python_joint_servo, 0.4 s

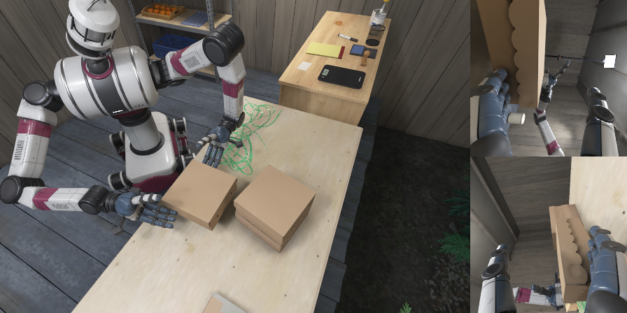R joints 82 27 114 101 48 9 13, 702 106 146, 46 89 1, -4 3 -100, 126, tips 0 -75 145, 23 74 147, 0 74 147, -23 76 146. L joints 161 26 -31 135 96 -97 -6, 546 265 148, 71 -71 -2, 2 -1 100, 126, tips 0 76 145, 23 -74 146, 0 -74 146, -23 -74 146. Torso joints 61. Camera 1114 235 806, -62 16 -76, 30 95 -5
right.servo_j([1.435, 0.477, 1.981, 1.766, 0.846, 0.164, 0.229])
right.gripper.move(0.126)
right.move_thumb(0.000, -0.075, 0.145)
right.move_index(0.023, 0.074, 0.147)
right.move_middle(0.000, 0.074, 0.147)
right.move_ring(-0.023, 0.076, 0.146)
left.servo_j([2.812, 0.446, -0.536, 2.356, 1.670, -1.688, -0.106])
left.gripper.move(0.126)
left.move_thumb(0.000, 0.076, 0.145)
left.move_index(0.023, -0.074, 0.146)
left.move_middle(0.000, -0.074, 0.146)
left.move_ring(-0.023, -0.074, 0.146)
torso.move(0.061)

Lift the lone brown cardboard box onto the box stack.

right.servo_j([1.428, 0.470, 1.988, 1.769, 0.851, 0.161, 0.238])
right.move_ring(-0.023, 0.071, 0.148)
left.servo_j([2.805, 0.456, -0.519, 2.351, 1.673, -1.698, -0.117])
left.move_thumb(0.000, 0.075, 0.145)
left.move_index(0.023, -0.071, 0.148)
left.move_middle(0.000, -0.072, 0.147)
left.move_ring(-0.023, -0.073, 0.147)
